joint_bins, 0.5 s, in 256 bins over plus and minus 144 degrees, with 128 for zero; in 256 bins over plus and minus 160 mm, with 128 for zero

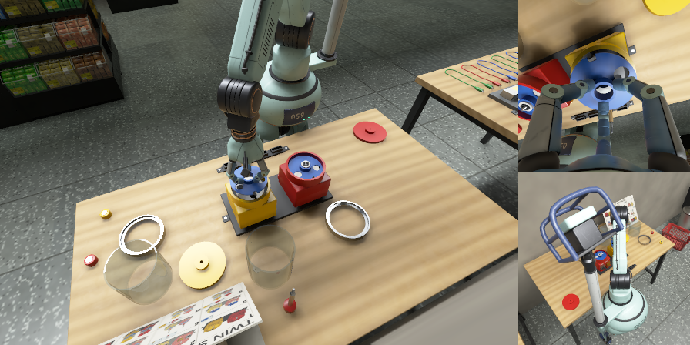R joints 42 32 99 7 43 94, 374 -346 176, 1 0 -100, -77 -64 -1, 31, tips 0 -23 145, 20 11 146, -21 12 145. Torso joints 291. Base. Camera 811 -481 718, -61 23 -76, 39 92 -3

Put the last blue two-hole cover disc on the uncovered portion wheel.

128 130 128 128 126 127 29 128 128 128 128 128 128 128 128 128 128 128 128 128
